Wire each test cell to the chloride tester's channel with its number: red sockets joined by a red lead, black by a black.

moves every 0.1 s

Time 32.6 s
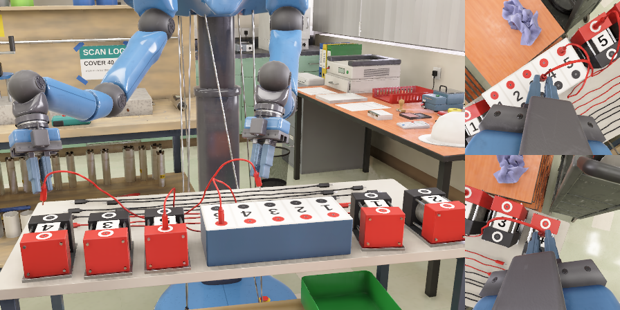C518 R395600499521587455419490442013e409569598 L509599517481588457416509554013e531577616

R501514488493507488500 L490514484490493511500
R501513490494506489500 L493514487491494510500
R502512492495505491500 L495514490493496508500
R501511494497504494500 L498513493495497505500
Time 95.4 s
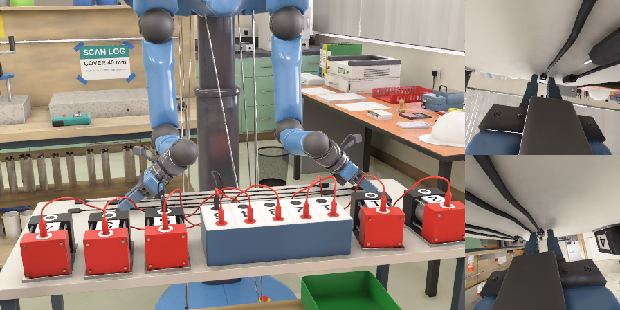C518 R418639574424564488515500401022e440612657 L599640603576564512485500599022e544613674

hold
hold
R499503500501500500479 L500501500500499500479
hold
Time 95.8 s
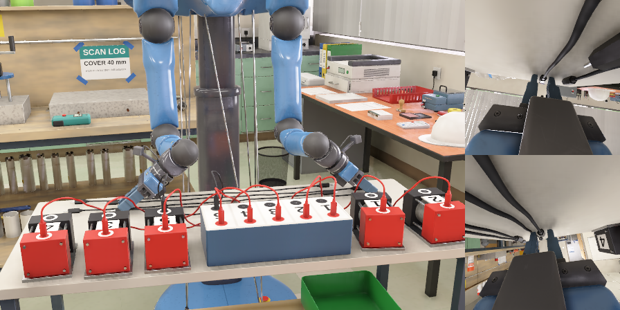C518 R418640574424563488515500401022e440612657 L599640603576564512484500599022e544613674

hold
hold
hold
R500503499
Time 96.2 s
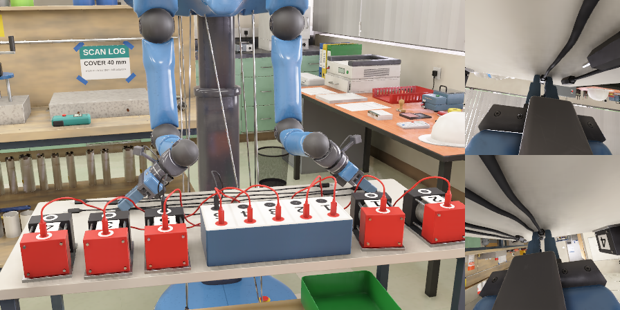C518 R418640575423563489515500401013e440612657 L599640603576564512484500599013e544613674

R500501499 L499499499
R500492500499500498500 L498490499499500501500
R500481500497500496500 L495478500497500502500
R500470499494500493500 L490466497492500505500
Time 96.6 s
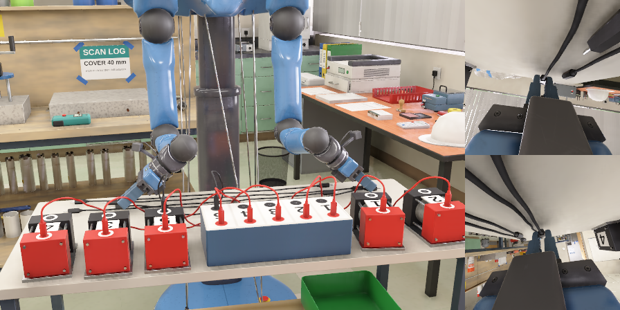C518 R418636574425565488515498401013e440612657 L598636603575566511484502599013e544613674

R500462498491500489500 L484460494487501507500
R498461495489499487500 L480461490484502508500
R495464491488499487500 L477466487483503507500
R493467487489501488500 L475470483483503506500
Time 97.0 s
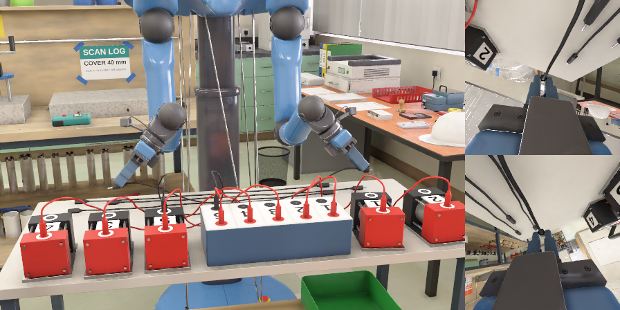C518 R417619572439575475514479403013e439612656 L589619599566574492486523596013e544613673

R492469484489502488500 L474473480484503507500
R491473482489503487500 L473476479484501508500
R490476481489504487500 L471478479484500510500
R489478481490504487500 L470481479485500511500
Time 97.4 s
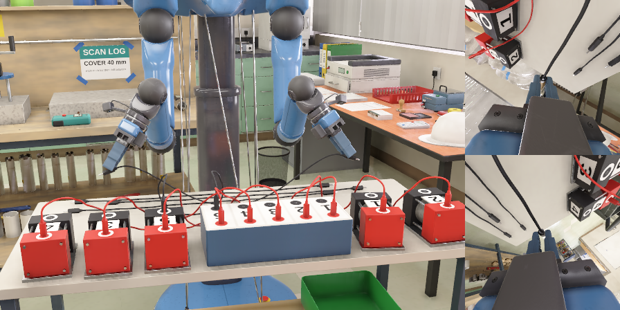C518 R413607564452580464503461408013e437610647 L577608590556578472483544588013e542612669

R488481481491505486500 L470483478486499512500
R488484480492505485500 L471485478487498513500
R489486479492505485500 L471487478488498515500
R489488478493506485500 L470489478489497515500
